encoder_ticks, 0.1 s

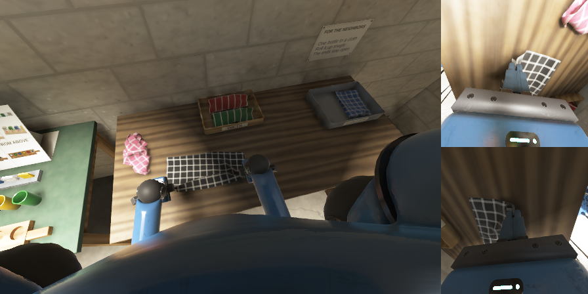R joints -8 -21 126 -1 -93 -84, 342 -184 66, 20 0 -98, -98 -4 -20, 4. L joints -12 -25 130 -4 -88 -76, 337 177 80, 29 1 -96, 96 4 29, 3. Torso joints 748. Base. Camera 94 -13 836, 47 -9 -88, -19 -98 0
1955,1805,3480,2031,989,1087,4,1914,1763,3526,2004,1041,1182,3,748,0,0,2048

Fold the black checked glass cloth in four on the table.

1959,1805,3455,2037,966,1084,4,1903,1756,3514,2010,1025,1194,4,748,0,0,2048
